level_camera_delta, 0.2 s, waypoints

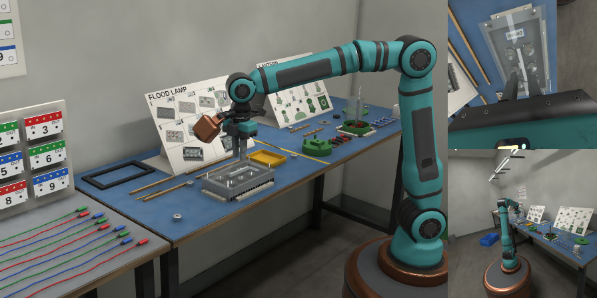R 53 619 1562, 0 100 0, 72 0 -69, 20. Base. Camera 730, 0 36 93, 100 -1 0

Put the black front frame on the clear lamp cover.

R501499501 B501511500
